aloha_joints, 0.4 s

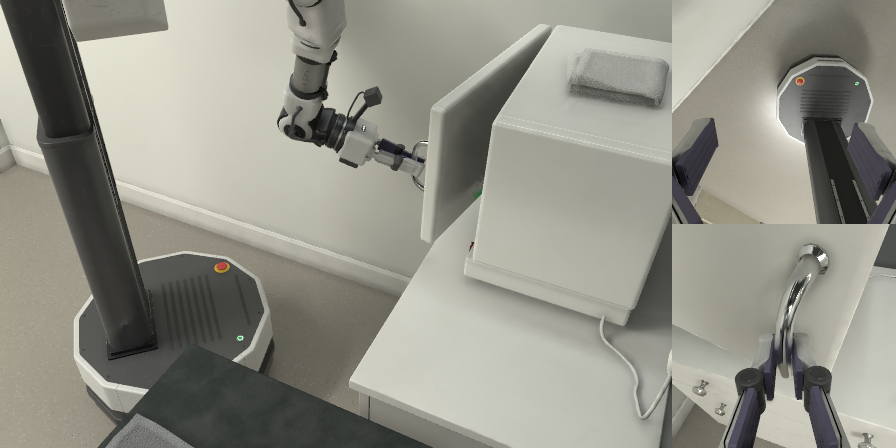R joints 109 49 123 -13 83 -21, 500 -518 995, 83 -42 -38, -44 -90 2, 11. L joints 142 0 126 -1 -16 0, 447 247 1086, 0 0 -100, 0 -100 0, 96. Torso joints 810. Camera 92 -1403 1642, 22 75 -63, 95 -30 -2
[2.471, 0.003, 2.194, -0.009, -0.275, 0.008, 1.00, 1.906, 0.858, 2.142, -0.231, 1.451, -0.372, 0.12, 0.810]

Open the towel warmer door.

[2.472, 0.002, 2.196, -0.005, -0.273, 0.003, 1.00, 1.760, 0.594, 2.331, -0.165, 1.768, -0.210, 0.00, 0.810]
